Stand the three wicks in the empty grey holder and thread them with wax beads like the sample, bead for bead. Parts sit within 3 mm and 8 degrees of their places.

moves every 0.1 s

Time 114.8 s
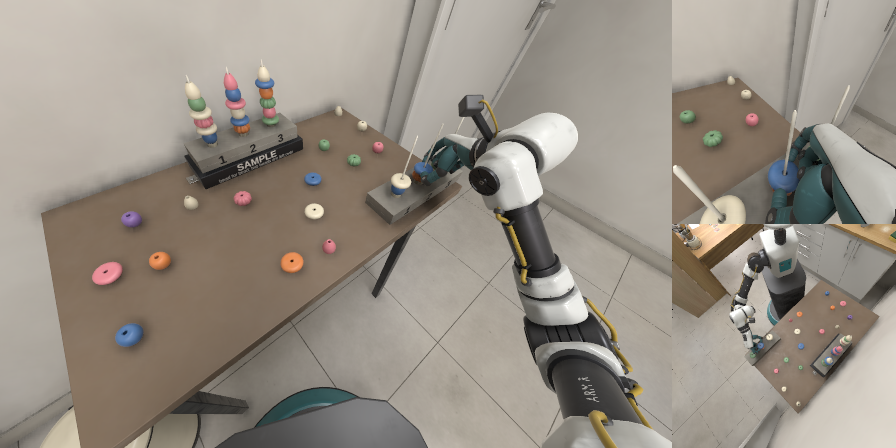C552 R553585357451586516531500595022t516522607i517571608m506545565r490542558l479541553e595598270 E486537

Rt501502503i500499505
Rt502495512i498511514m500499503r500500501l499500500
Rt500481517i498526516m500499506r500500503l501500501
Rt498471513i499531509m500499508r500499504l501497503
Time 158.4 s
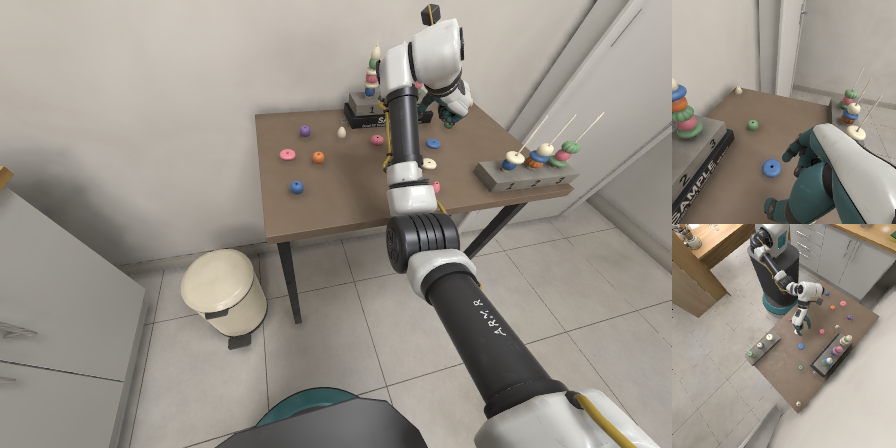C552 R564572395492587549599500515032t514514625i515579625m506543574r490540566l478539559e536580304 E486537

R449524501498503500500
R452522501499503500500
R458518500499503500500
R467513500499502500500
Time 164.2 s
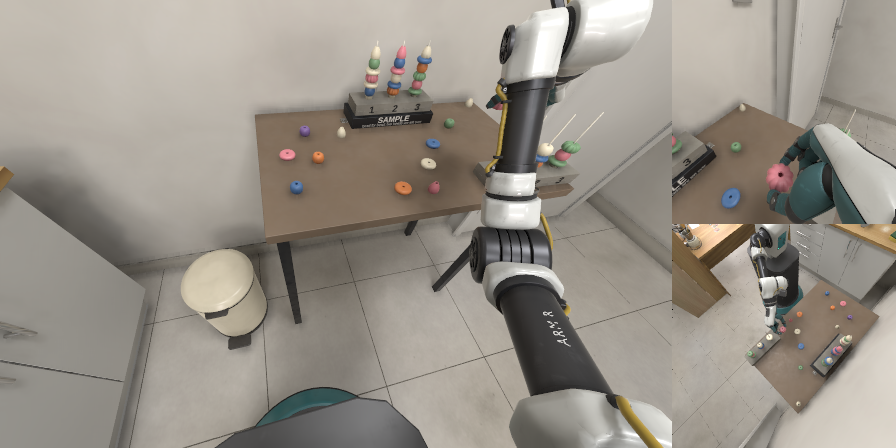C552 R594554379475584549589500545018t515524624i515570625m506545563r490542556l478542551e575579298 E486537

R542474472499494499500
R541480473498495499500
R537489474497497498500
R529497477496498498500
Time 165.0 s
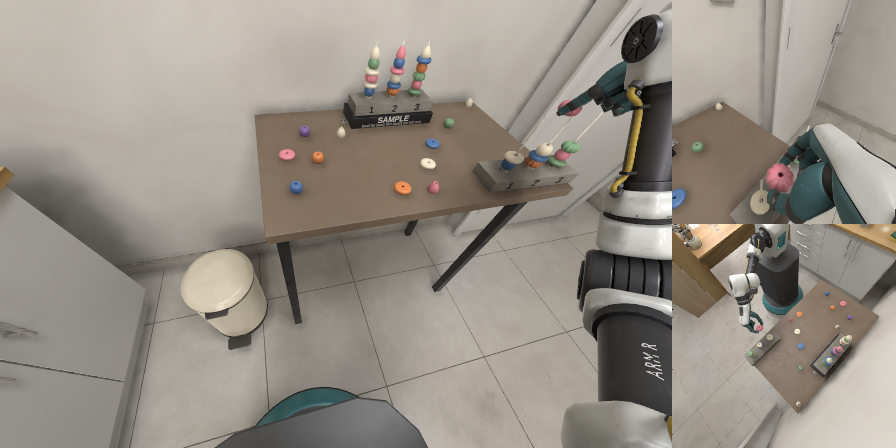C552 R616549364475588541585500552018t515524624i515570625m506545563r490542556l478542551e602571281 E486537

hold
hold
R499498498500500499500
hold
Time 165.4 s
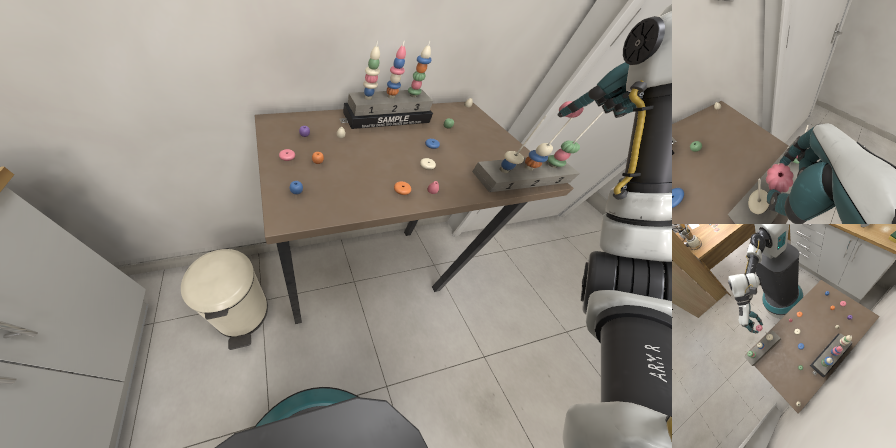C552 R616549364476588540585500552018t515524624i515570625m506545563r490542556l478542551e603571281 E486537

hold
R495498505
R490499511
R487502514
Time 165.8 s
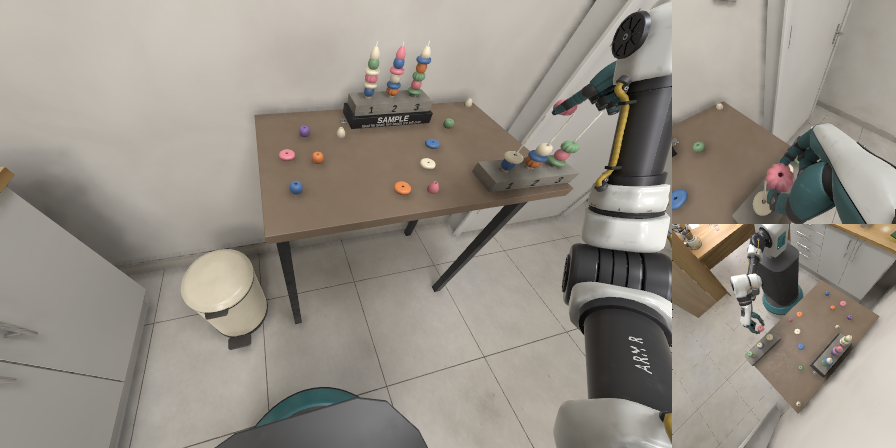C552 R614550367476588540585500552018t515524624i515570625m506545563r490542556l478542551e599572285 E486537

R489505512500500500500
R494507506
R497508501
R499510498
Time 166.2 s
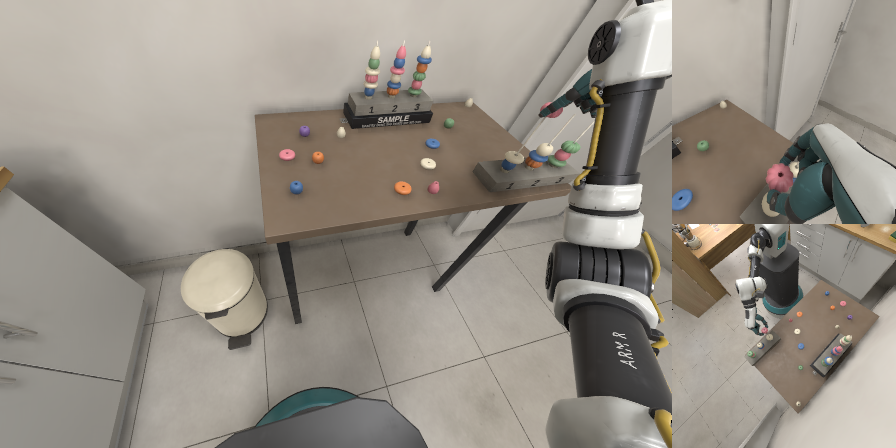C552 R612553369476588540585500552018t515524624i515570625m506545563r490542556l478542551e595574287 E486537

R499513498
R499522499
R499531499
R500538499
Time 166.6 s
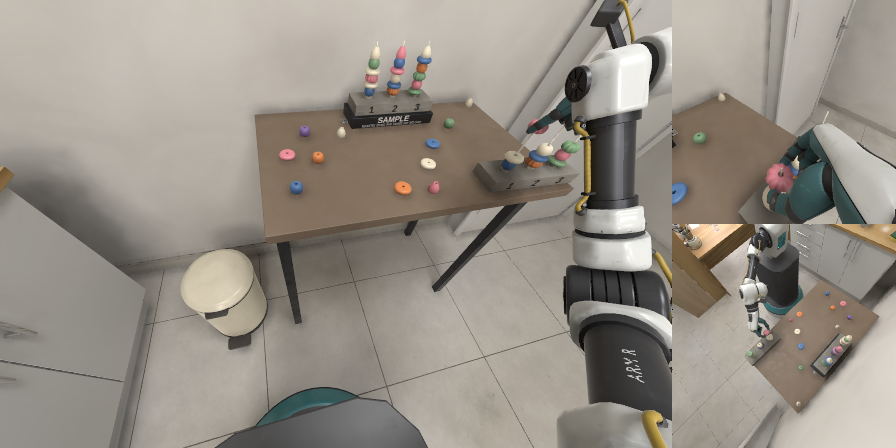C552 R612562369476588540585500552018t515524624i515570625m506545563r490542556l478542551e601578280 E486537

R500538499
R499532499
R499523499
R499512498
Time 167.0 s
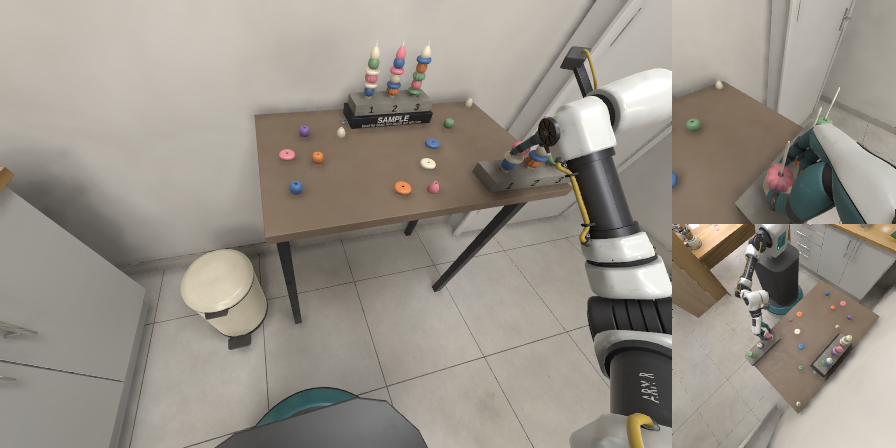C552 R612575369476588540585500552018t515524624i515570625m506545563r490542556l478542551e607580270 E486537

R500505498
hold
Rt503512497r500501499
R499498499
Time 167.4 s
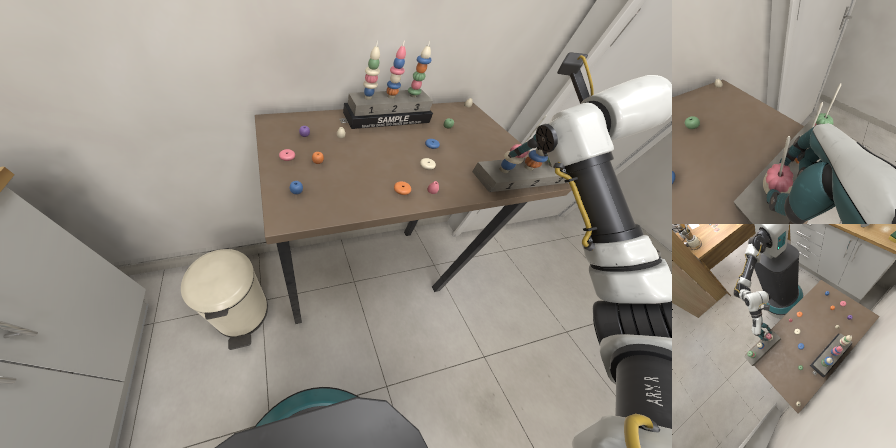C552 R612577369476588540585500552018t516524624i515570625m506545563r490543556l478542551e609580268 E486537

hold
hold
Rt500506499i501494499
Rt499500500i500499500
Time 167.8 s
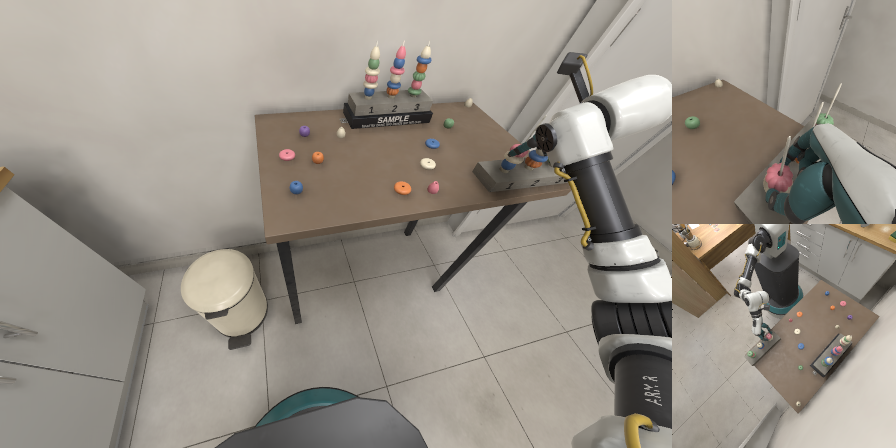C552 R612577369476588540585500552019t517524624i515570626m506545563r490543556l478542551e608580268 E486537

Rt500498500i500502500
Rt500496500i500504500
Rt500496500i500505500
Ri500503500m500500501r500500501
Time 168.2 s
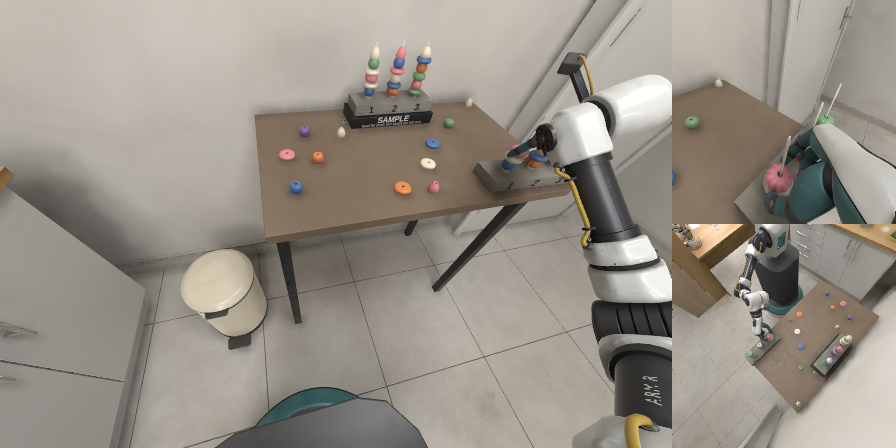C552 R612577369476588540585500552024t517520624i515574626m506545563r490543556l478542551e608580268 E486537

Rt499498500m500499505r500499502l500500503
Rm500498507r500498506l501498505
R499493499t499497500i500502500m500499507r500499504l500499503
R499485498m500500506r500498506l501498505
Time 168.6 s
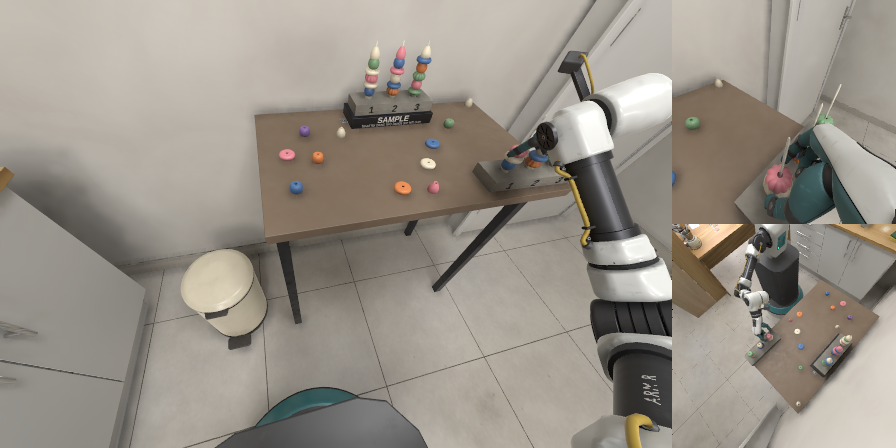C552 R612576369476588540585500552027t516517624i515576626m506543571r490541561l478540555e608580269 E486537

R499474499t499499500i500501500r500499505
R499466499500499500500i500499500
R497461500501498500500m500500501l500500502
R495458500501498500500t500501500r500500501
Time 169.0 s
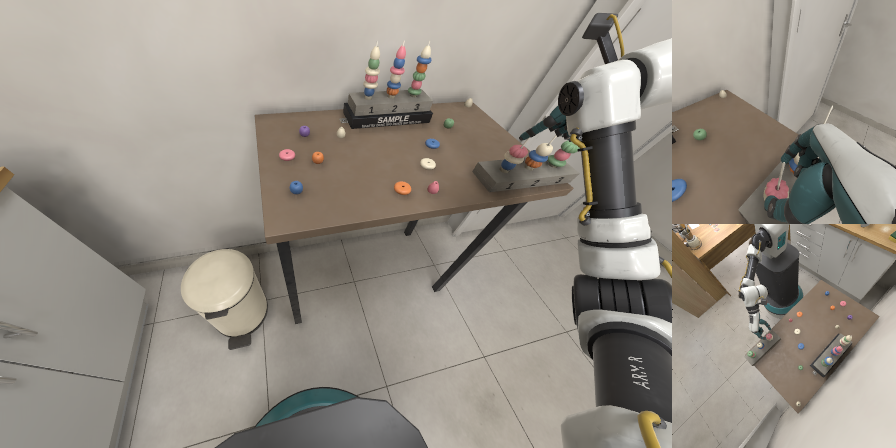C552 R611563370475588540585500553028t515517624i515576626m506543574r490540565l479539559e603578277 E486537

R491461501502497501500
R486467502502495501500
R480478503502493501500
R472487505502492501500
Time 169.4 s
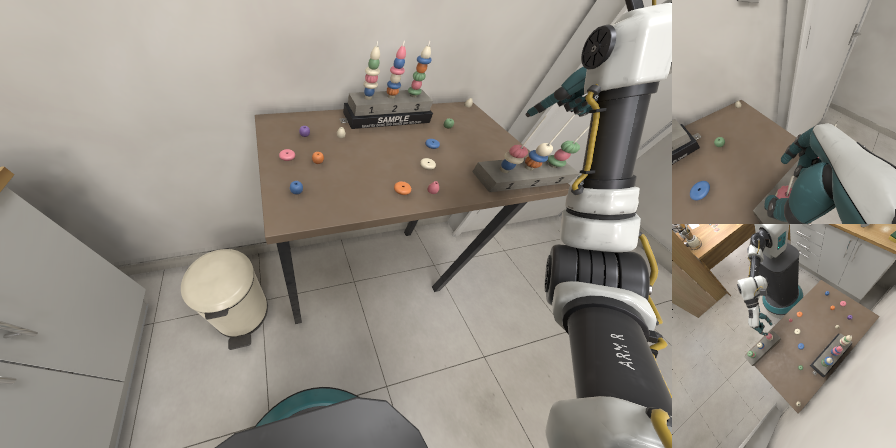C552 R607553371471587540581500558027t515517624i515576626m506543574r490540566l479539560e595575287 E486537

R462497506501490501500
R453505507501489501500
R447511507501488501500
R446515507501489501500
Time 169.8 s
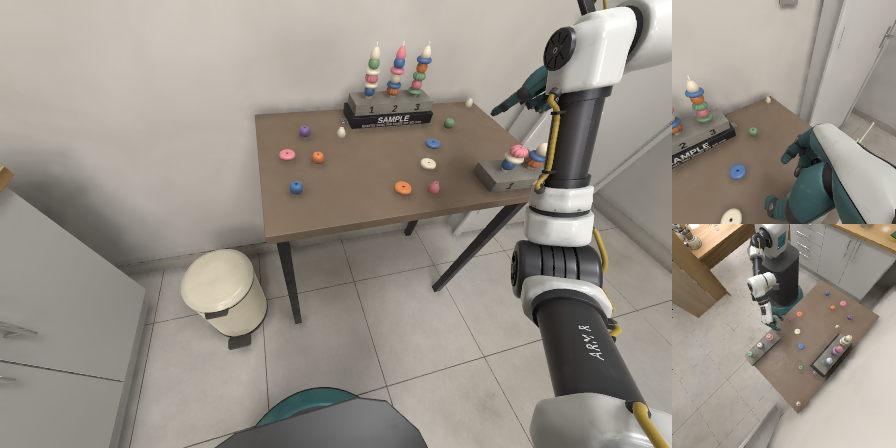C552 R587555374464586536571500571027t515517624i515576626m506543574r490540566l479539560e587579291 E486537

R446516506500489500500
R446517505500489500500
R446517504500489500500
R446518504500489500500
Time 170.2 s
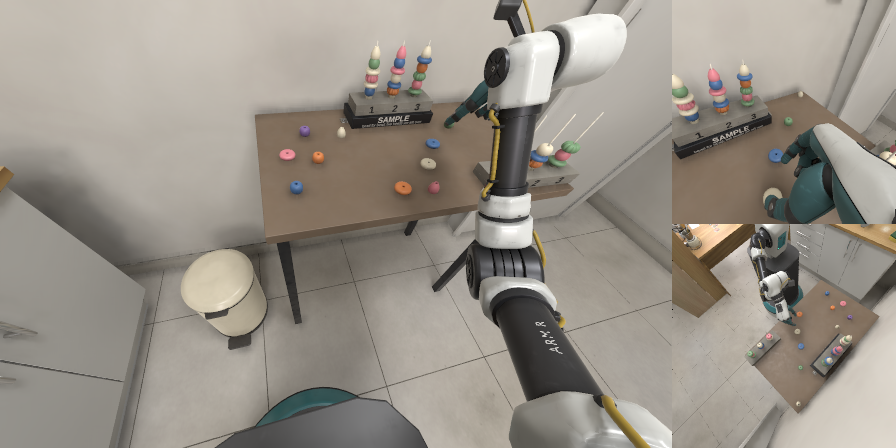C552 R566563377459586531560500580027t515517624i515576626m506543574r490540566l479539560e573587295 E486537

R446518503500489500500
R447518503500488500500
R447517502500488500500
R446517501500488500500
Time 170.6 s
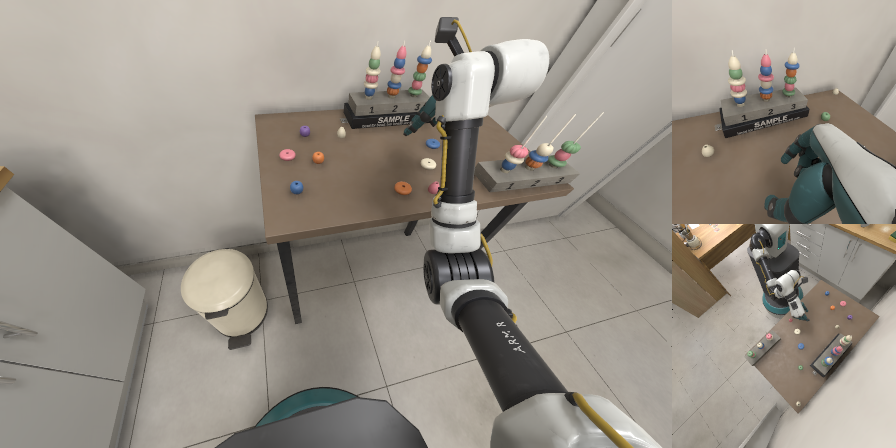C552 R545570378455586524546500589027t515517624i515576626m506543574r490540566l479539560e557593296 E486537

R446518501500489500500
R446518501500489500500
R446517501500488500500
R446516501501488500500
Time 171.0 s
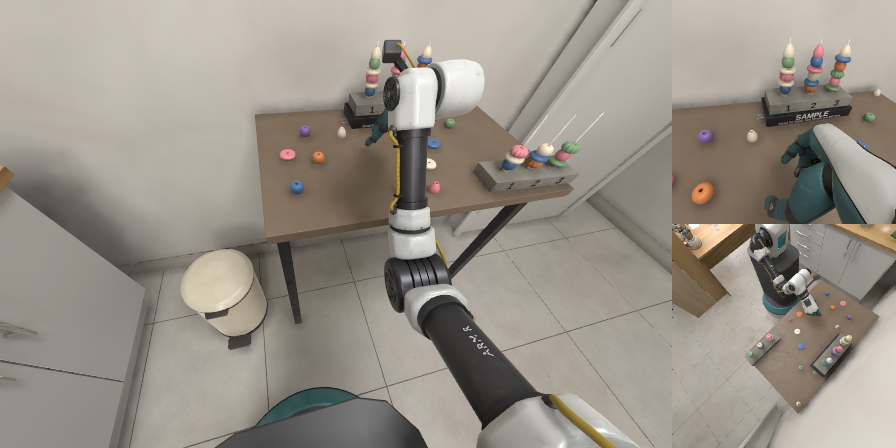C552 R524578379452586516531500595027t515517624i515576626m506543574r490540566l479539560e540597295 E486537

R448516500500489500500
R453514500500491501500
R462510500500492501500
R473508500500494500500
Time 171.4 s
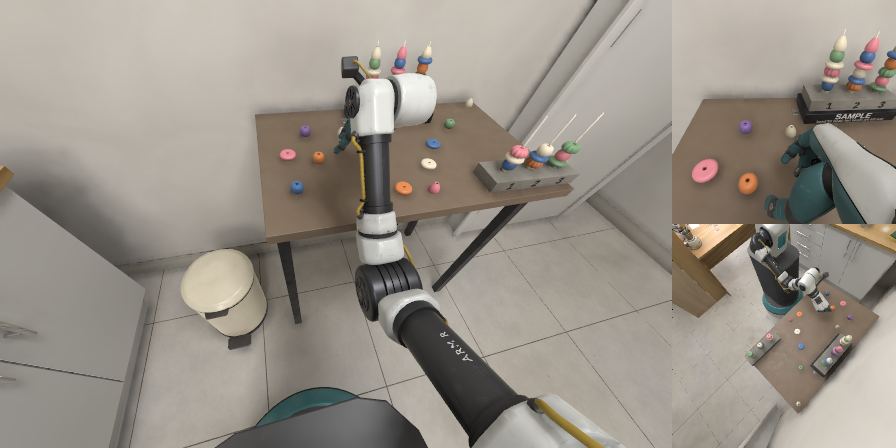C552 R508584379449586510521500598027t515517624i515576626m506543574r490540566l479539560e527598292 E486537

R482504500
R489501500501498500500
R495499500
R498499499
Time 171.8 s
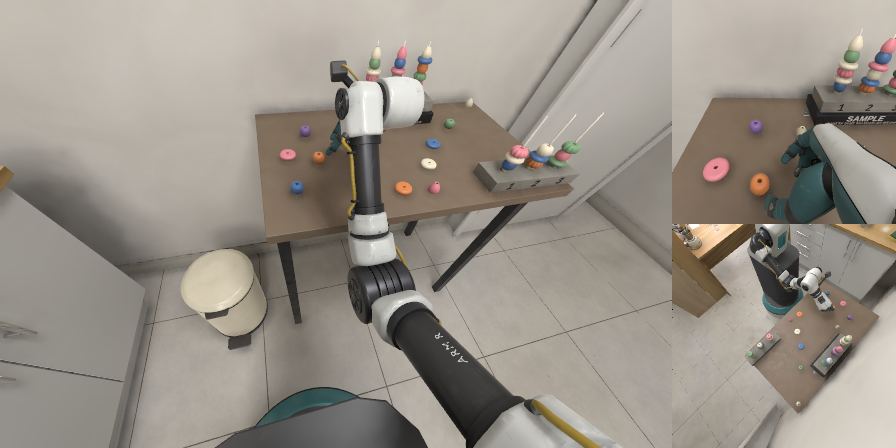C552 R503585380449586509517500599027t515517624i515576626m506543574r490540566l479539560e524598292 E486537

hold
hold
hold
R493505500
R486512502
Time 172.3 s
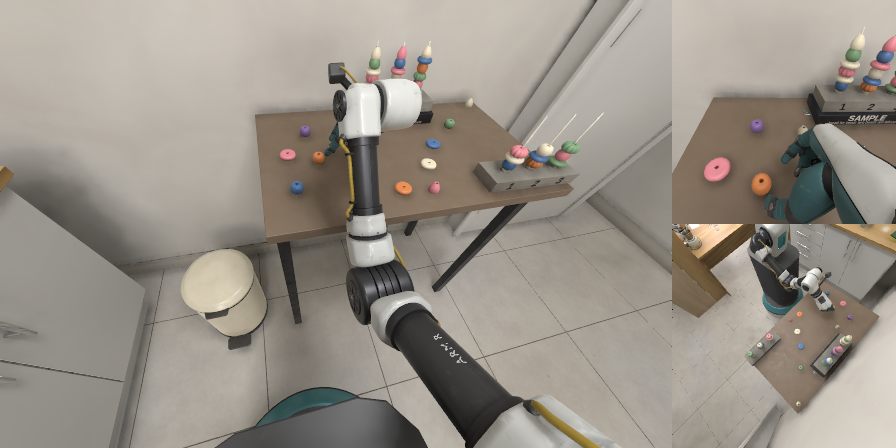C552 R501587380449586509517500599027t515517624i515576626m506543574r490540566l479539560e523598291 E486537

R482519502
R484519502
R489518501
R493513500500500500500i500499500
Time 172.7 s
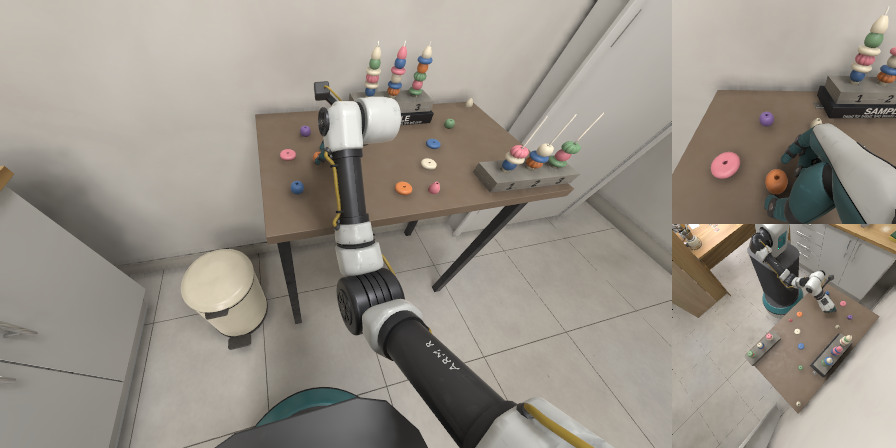C552 R496595381449586509517500599027t515517624i515576626m506543574r490540566l479539560e519600288 E486537

R496509499t500505499i500495499l500500499
R498503499t500503500i500497500l501500500
Rt500504500i500496500
Rt500499500i500501500
Rt500499500
Rt500499500
hold
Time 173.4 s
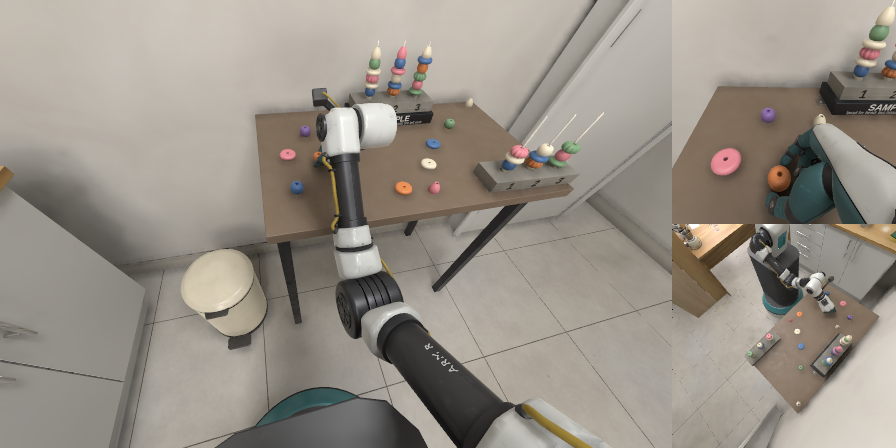C552 R496597381449586509517500599023t515520624i515573625m506543574r490540566l479539560e519601287 E486537

Rt500505500i500496500
hold
hold
Rt500504500i500496500
Ri500496500
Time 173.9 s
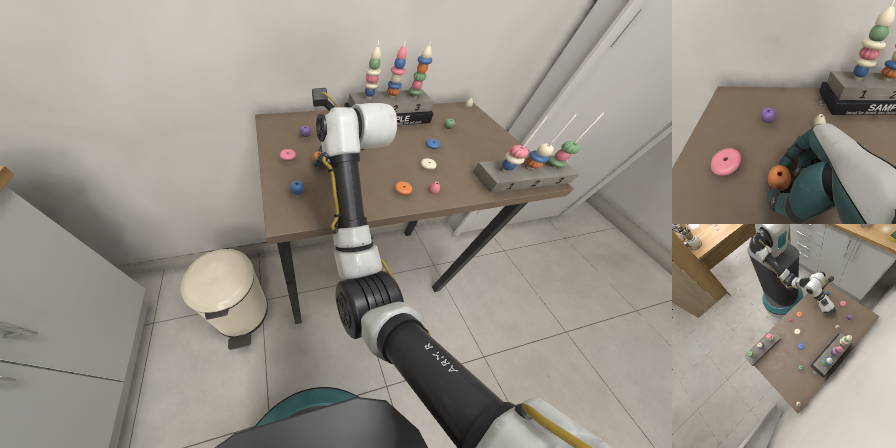C552 R496597381449586509517500599016t515525624i515569625m506543574r490540566l479539560e519601287 E486537

Rt500503500
hold
Rt500506498i500494498m500500498r500500498l500500498
Rt500511497i501490497m500500497r500500497
Rm500500497l500500497
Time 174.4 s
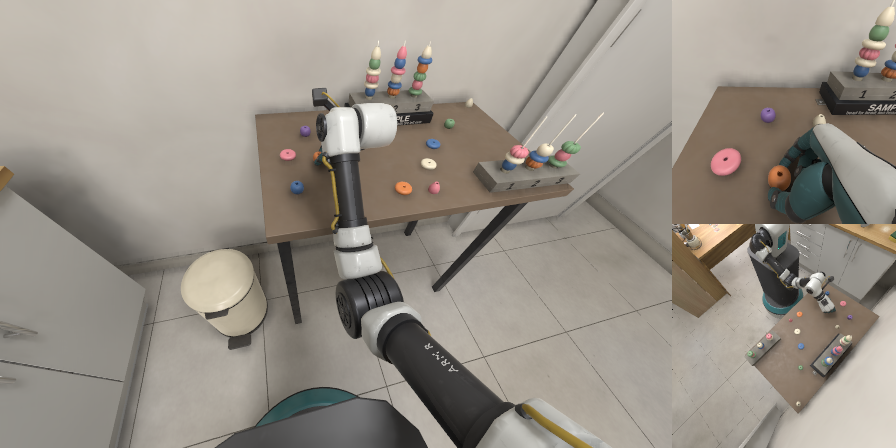C552 R496597381449586509517500599014t515527624i515567625m507543572r490540564l479539558e519601287 E486537

R503496499t501511498i501490498m500500497r500500497
R510490500500501499500m500500497r500500497l501500498
R522484501500503499500m500500497l501500498
R534480502500504499500m500500497r500500497l500500498
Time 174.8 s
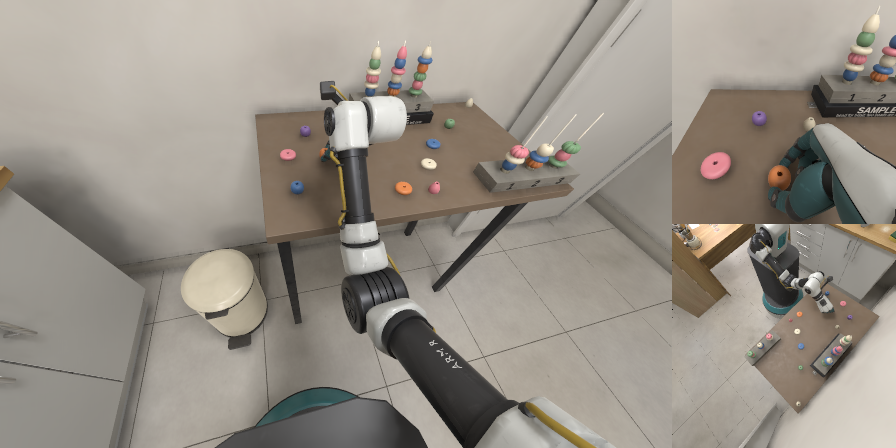C552 R500594382450586509518500598013t515527624i515568625m507543568r491540561l480539555e522601288 E486537

R545480502500505498500
R552479502500506498500m500500497r499500497l500500498
R554479502499506498500
R555478503499506498500
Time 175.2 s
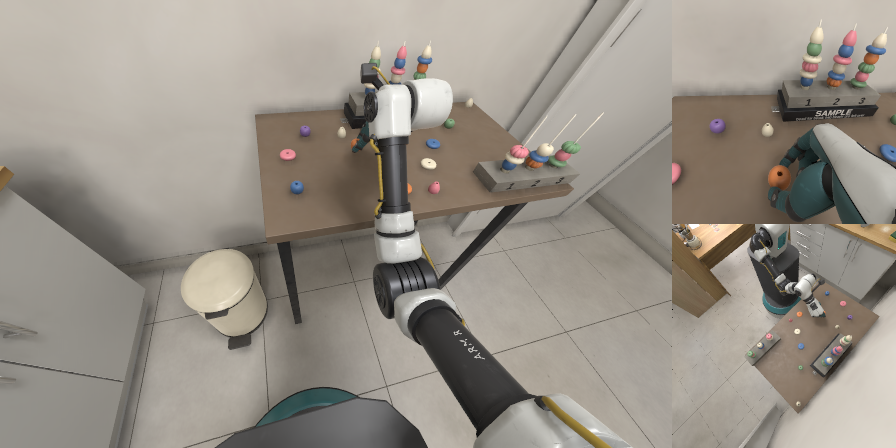C552 R522586383453587513527500596013t515527624i515568625m507543565r490540558l479539553e535599293 E486537

R555478503500506498500i502489497m500501498r500501499l500501498
R555479502500507498500
R555478502500507498500
R555478502499506498500m500501499r500502499l500501499
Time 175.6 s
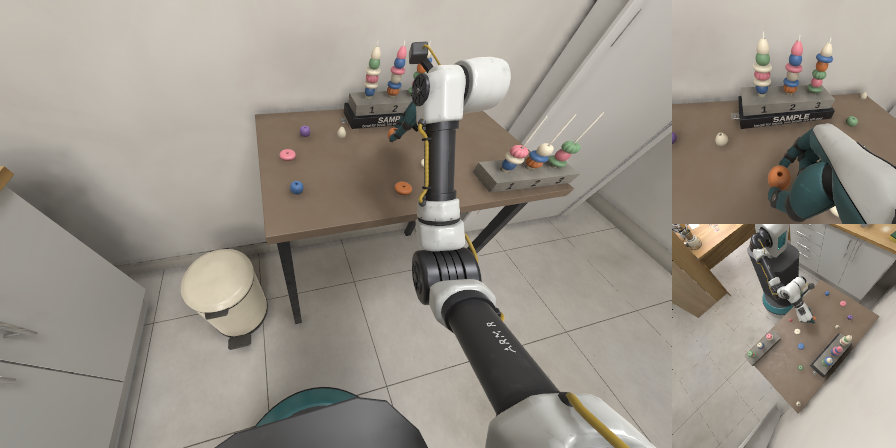C552 R544578384457589517535500594014t515527624i515567625m507544563r490541557l478540551e552594297 E486537

R555478501499506498500
R555477501500506499500
R554477501500506499500
R555477501500506499500
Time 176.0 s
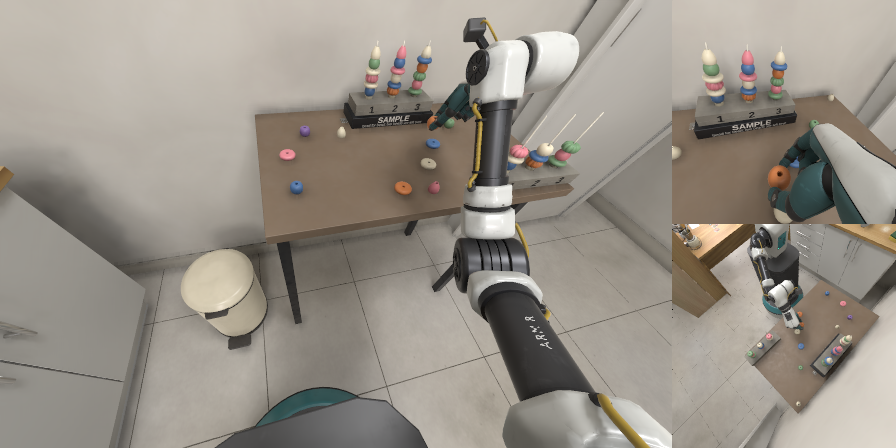C552 R566570385459589519543500590014t515527624i515567625m507545562r490542556l478541551e568586298 E486537

R554477500500507499500
R554477499500507499500
R554477498500507499500
R554477497500506499500
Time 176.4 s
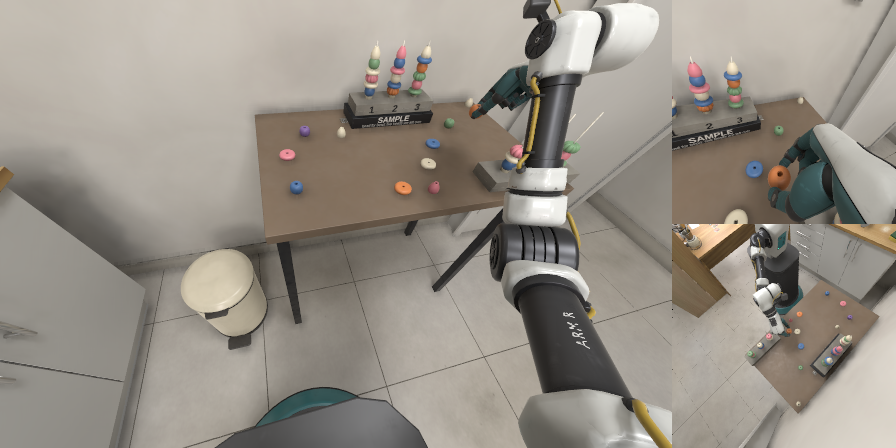C552 R588562385462590522551500586014t515527624i515567625m507545562r490542556l478541551e579577297 E486537

R554477496500507500500
R554478495501507500500
R555478493501507500500
R555479492501507500500
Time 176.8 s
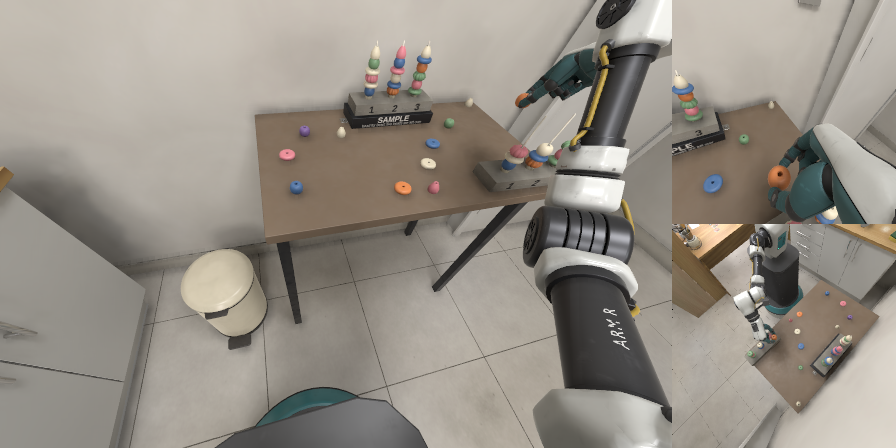C552 R607555384463589525557500582014t515527624i515567625m507545562r490542556l478541551e586566296 E486537

R554480490501507501500
R554481488502508501500
R555483485502508501500
R555486483502509501500
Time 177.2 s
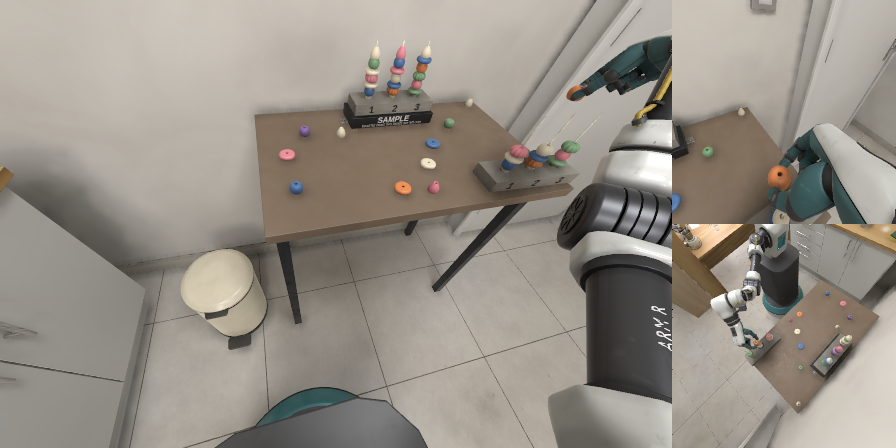C552 R632547379464588531566500575014t515527624i515567625m507545562r490542556l478541551e591554295 E486537

R553492482502509502500
R548497483503508502500
R539502485502507501500
R529505488502505501500
